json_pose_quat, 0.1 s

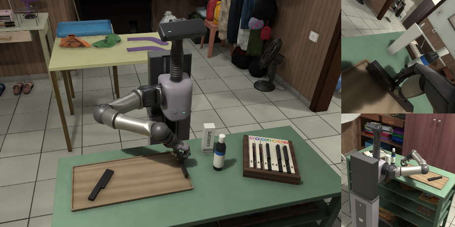R 425 -70 51, 0 0 -100, -2 100 0, 8, tips 12 29 104, 20 49 105, 5 50 105, -8 34 51. Base. Camera 1377 -358 945, -81 20 -55, 23 97 2
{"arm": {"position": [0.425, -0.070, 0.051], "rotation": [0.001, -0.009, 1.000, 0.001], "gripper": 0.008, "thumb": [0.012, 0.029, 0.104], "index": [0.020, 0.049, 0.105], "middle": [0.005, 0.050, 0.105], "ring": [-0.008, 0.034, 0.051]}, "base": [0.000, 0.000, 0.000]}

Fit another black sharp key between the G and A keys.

{"arm": {"position": [0.424, -0.070, 0.085], "rotation": [0.000, -0.010, 1.000, 0.000], "gripper": 0.000, "thumb": [0.014, 0.044, 0.099], "index": [0.018, 0.041, 0.103], "middle": [0.005, 0.043, 0.102]}}
